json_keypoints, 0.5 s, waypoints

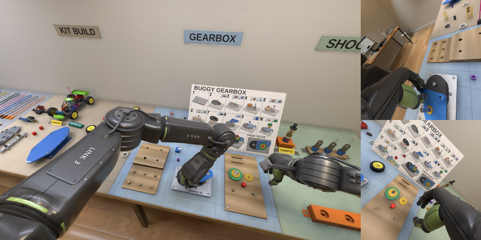R 456 -235 114, -1 -1 -100, 100 0 -1, 30, tips 15 25 124, 24 69 126, 6 69 125, -10 40 66, -21 39 59. L 414 39 66, 1 -2 -100, 68 -74 2, 9, tips 16 -35 124, 24 -58 125, 6 -60 125, -9 -41 57, -22 -41 51. Base. Camera 107 14 626, 74 16 -65, 21 -98 0
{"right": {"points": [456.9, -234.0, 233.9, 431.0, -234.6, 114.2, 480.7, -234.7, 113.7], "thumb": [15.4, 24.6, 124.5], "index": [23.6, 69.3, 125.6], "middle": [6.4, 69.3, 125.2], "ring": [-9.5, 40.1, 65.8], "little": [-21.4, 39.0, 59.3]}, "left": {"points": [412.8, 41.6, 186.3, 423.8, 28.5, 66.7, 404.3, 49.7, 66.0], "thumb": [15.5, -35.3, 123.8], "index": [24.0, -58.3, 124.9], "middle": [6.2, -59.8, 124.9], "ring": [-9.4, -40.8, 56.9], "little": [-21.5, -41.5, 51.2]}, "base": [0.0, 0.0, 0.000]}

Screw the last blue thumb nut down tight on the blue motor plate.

{"right": {"points": [457.1, -233.6, 233.5, 431.0, -234.2, 113.7, 481.0, -234.3, 113.3], "thumb": [15.7, 24.3, 124.3], "index": [23.7, 69.3, 125.6], "middle": [6.5, 69.0, 125.6], "ring": [-9.6, 40.2, 65.4], "little": [-21.2, 39.1, 58.9]}, "left": {"points": [412.0, 43.6, 185.0, 407.5, 32.3, 65.2, 415.6, 50.6, 64.8], "thumb": [16.5, -49.2, 119.4], "index": [22.8, -53.7, 122.9], "middle": [6.3, -54.2, 122.6], "ring": [-10.5, -42.3, 56.0], "little": [-21.2, -41.3, 51.0]}}
